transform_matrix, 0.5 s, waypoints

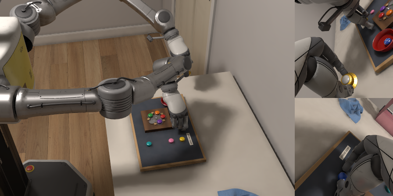R 691 -13 25, 2 -4 -100, 36 -93 4, 10, tips 17 32 122, 18 69 124, 7 47 80, -11 43 71. L 723 224 106, 38 -11 -92, -27 94 -23, 11, tips 15 -30 134, 16 -68 136, 7 -48 68, -11 -46 60. Base. Camera 607 -1011 1082, -3 74 -68, 100 2 -2
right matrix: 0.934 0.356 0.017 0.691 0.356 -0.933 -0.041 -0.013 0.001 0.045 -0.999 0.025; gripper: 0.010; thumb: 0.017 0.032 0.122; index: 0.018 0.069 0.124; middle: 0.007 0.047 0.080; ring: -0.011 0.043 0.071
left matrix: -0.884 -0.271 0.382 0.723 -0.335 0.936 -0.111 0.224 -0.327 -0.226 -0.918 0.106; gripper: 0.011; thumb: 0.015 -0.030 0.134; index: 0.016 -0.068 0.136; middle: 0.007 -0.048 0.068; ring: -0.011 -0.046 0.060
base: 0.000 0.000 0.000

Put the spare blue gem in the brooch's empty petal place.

right matrix: 0.934 0.356 0.018 0.691 0.356 -0.933 -0.042 -0.013 0.001 0.045 -0.999 0.025; gripper: 0.003; thumb: 0.017 0.038 0.121; index: 0.019 0.062 0.122
left gripper: 0.000; thumb: 0.019 -0.042 0.131; index: 0.018 -0.056 0.132; middle: 0.007 -0.048 0.069; ring: -0.011 -0.045 0.061
